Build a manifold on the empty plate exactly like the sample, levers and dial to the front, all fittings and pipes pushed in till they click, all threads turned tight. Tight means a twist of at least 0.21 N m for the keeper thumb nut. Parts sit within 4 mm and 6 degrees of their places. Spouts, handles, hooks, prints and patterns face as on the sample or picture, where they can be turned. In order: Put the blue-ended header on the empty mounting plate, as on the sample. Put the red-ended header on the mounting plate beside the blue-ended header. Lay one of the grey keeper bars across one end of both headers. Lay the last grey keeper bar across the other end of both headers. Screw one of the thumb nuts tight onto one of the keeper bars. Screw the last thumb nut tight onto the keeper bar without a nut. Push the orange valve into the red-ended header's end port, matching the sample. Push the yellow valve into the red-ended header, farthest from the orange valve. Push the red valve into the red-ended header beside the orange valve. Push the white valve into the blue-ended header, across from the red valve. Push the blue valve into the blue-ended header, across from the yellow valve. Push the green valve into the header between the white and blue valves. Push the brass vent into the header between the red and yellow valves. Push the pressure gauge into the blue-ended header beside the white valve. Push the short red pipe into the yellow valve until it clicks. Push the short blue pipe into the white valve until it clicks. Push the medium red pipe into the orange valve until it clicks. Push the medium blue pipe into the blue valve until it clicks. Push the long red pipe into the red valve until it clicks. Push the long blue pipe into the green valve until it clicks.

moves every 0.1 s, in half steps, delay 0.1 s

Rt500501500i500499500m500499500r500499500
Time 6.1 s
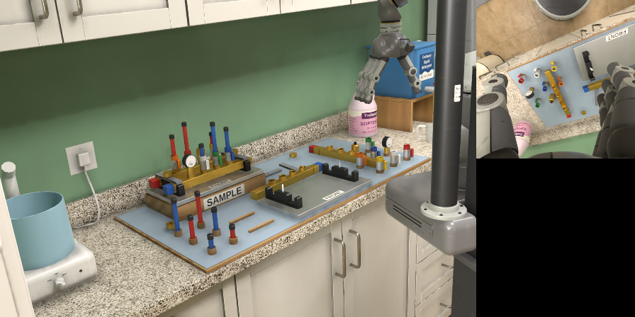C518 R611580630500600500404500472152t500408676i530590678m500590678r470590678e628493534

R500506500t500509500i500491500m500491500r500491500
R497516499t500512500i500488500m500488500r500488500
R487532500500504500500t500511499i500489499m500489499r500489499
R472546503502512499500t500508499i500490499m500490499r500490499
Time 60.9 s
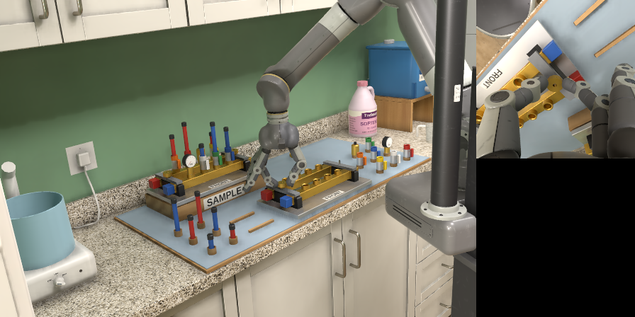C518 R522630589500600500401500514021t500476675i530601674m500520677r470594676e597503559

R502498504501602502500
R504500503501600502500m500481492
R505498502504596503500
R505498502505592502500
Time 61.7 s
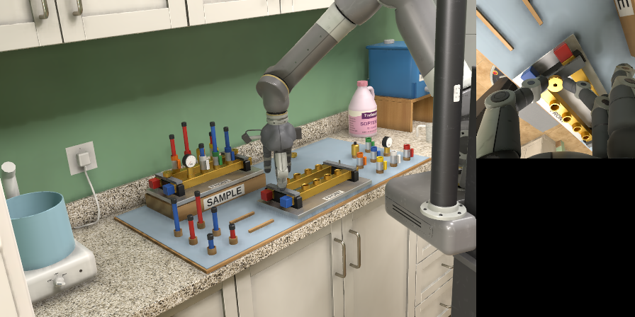C518 R522630590500600505505495600021t500476675i530601674m500521677r470594676e593502551

R504498498502602499500
R504498498502606499500
R503498496500608500500
R503498496498608501500
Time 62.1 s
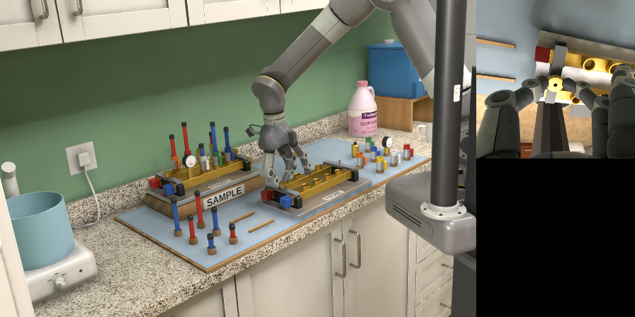C518 R522630591505600505573493568021t500477675i530601674m500521677r470594676e589503548

R502498495498604501500
R502498495499588503500
R501498493499564503500
R499498494501534502500
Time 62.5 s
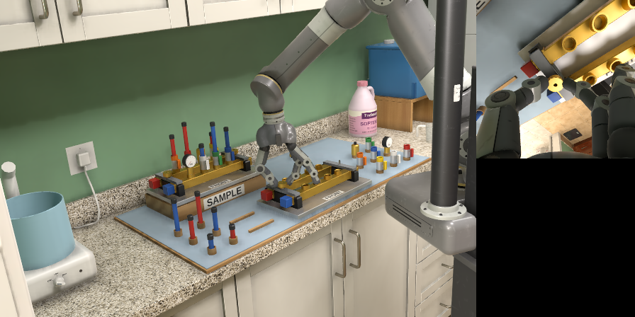C518 R523630591506600500600494500021t500477675i530601674m500521677r470594676e587504547

R499498494500510500500
hold
hold
Rt500506498i500504497m500487495
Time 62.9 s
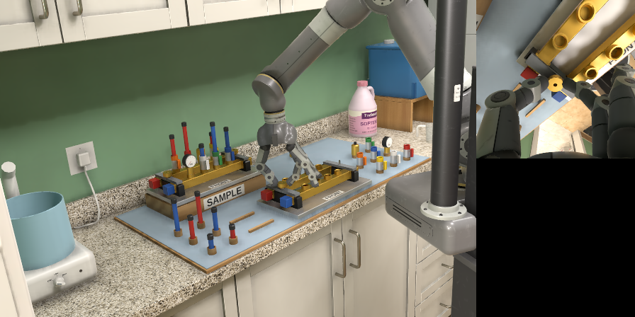C518 R523630591505600500599495485021t500476675i530601674m500521677r470594676e587504546

Rt500501499i500501499m500497499
R497498495500498500500t500499500i500501500m500501500
R497498495500492500500t500498500m500502500
R499500494499472498500t500497500m500502500
R500500496498446496500
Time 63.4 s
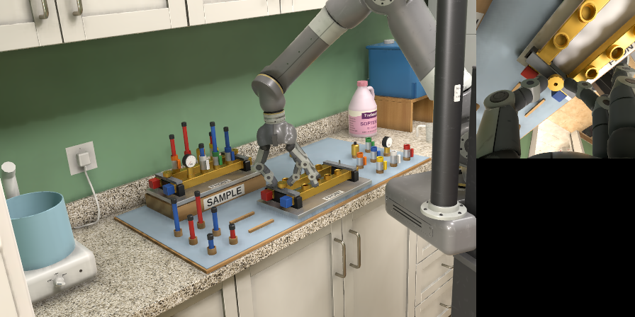C518 R522630590505600500599495488026t500475675i530600675m500524678r470594676e587504546

R500498500500416496500t500498500i500505497m500501500r500506497
R500498500501396497500
R501500497502390499500i500507496r500509496
R501500497500390500500t500499500i500508495m500501500r500510495
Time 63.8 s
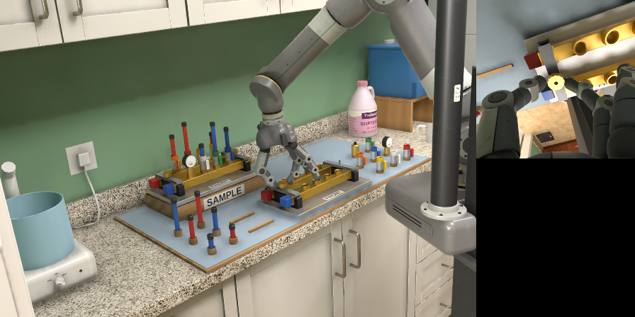C518 R522630590507600504589492545029t500472675i530604673m500525678r470598674e588504547

R502500499498394501500i500509493r500514491
R501500502496400502500m500501500r500514491
R503498501496404500500i500510492r500512492
R503498501496404500500i500510492r500509493
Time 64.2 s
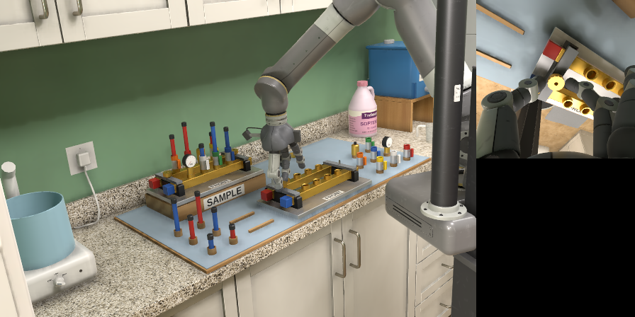C518 R522630590502600506528493596031t500472675i530613666m500526678r470612666e593502550

R501500502496406500500t500499500r500506495
R501502502495410498500i500505496r500505496
R500502500494410496500r500504497
R498500501494406496500
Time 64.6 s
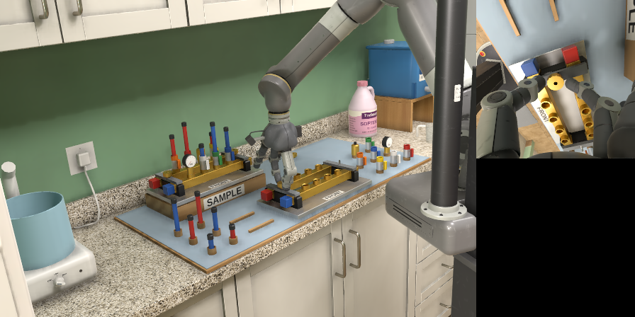C518 R523630590499600504466496594032t500471675i530622659m500526678r470622660e595502554

R498498501496402497500
R501500502500398500500
R502500499500398500500
R502500499500398500500
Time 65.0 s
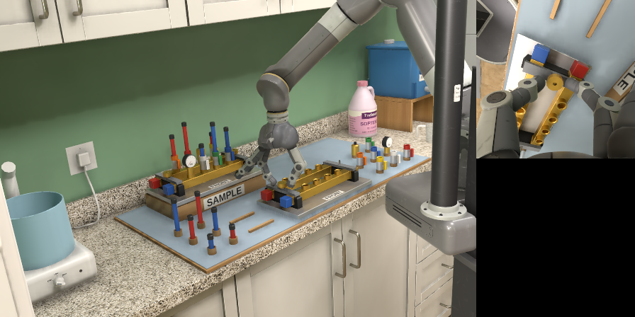C518 R522630590500600500412500547032t500471676i530624657m500526678r470625657e596503558

R500500500500398500500
R501500502500398500500
R500500500500398500500e505502511
R500500500502398499500
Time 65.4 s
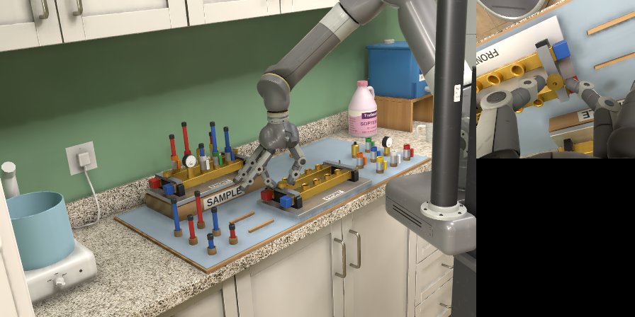C518 R522630590500600500408500462032t500471676i530624657m500526678r470625657e598503562

R499500498502398499500
R500500500500398500500
R501500502500398500500
R501500502500400500500
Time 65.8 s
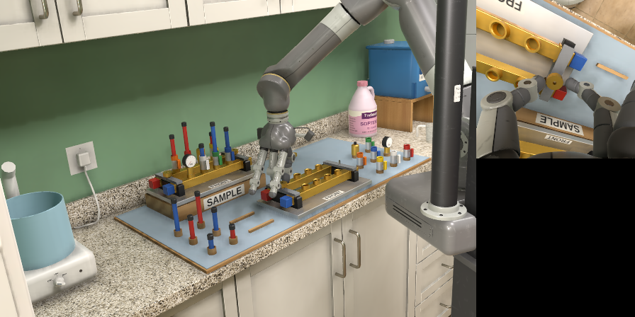C518 R522630590500600500462500408032t500471676i530624657m500526678r470625657e600504565

R500500500500408500500
R500500500500422500500
R500500500500448500500
R500500500500478500500
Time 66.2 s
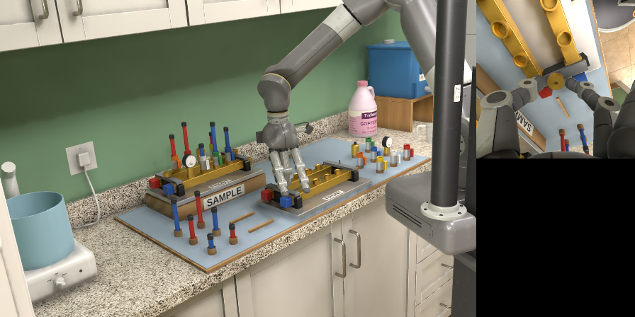C518 R522630590500600500530500404032t500471676i530624657m500526678r470625657e602505570

hold
hold
Rt500504500m500496500
R502500499500502500500
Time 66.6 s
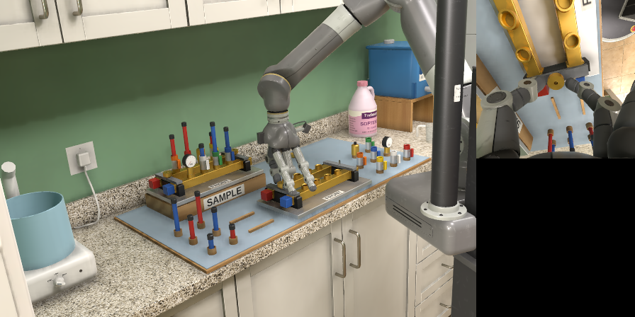C518 R522630590500600500539500408032t500471676i530624657m500526678r470625657e602505570

Rt500504500m500496500
R500498500500502500500t500504500m500496500
R500500500500504500500t500503499m500494498r500499501
R500500500500508500500t500508497i500496504m500486495r500495504
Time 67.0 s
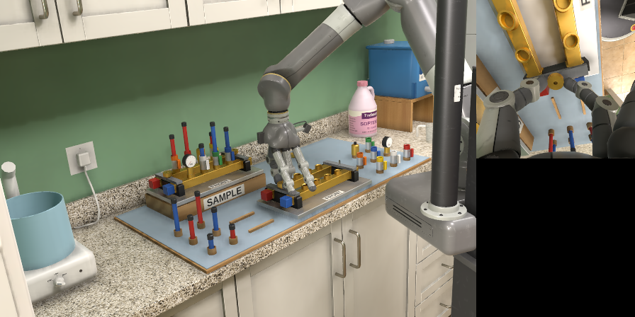C518 R522630590500600500538500407026t500474676i530624657m500523678r470625657e602505570

R500500500500526500500t500512496i500492507m500480492r500491507
R500500500500552500500i500491507r500492506
R500498500500578500500t500512496i500492506m500481493r500492506
R500498500500596500500i500492506r500492505
